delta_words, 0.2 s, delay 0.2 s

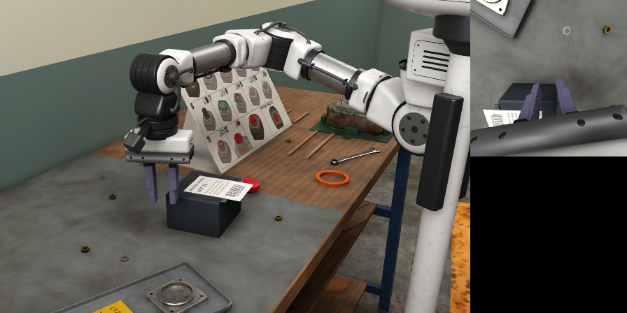R -128 421 844, 1 100 0, -99 1 12, 26. Base. Camera 1360, 0 38 93, 100 0 0

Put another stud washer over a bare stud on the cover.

R left 53 down 51 near 61 ccw 8 tipleft 1 B500500500
